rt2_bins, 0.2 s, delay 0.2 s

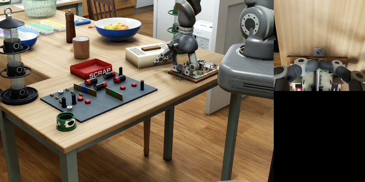R 371 -208 788, 4 -2 -100, 92 -40 5, 0, tips 0 -13 158, 30 124 157, 0 9 160, -30 124 157. Base. Camera -20 1280 1403, 34 -84 -42, -93 -37 1

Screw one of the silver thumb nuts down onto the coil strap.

0 125 121 128 128 128 128 255 128 128 127 128 124 132 128 127 127 128 123 132 128 128 128
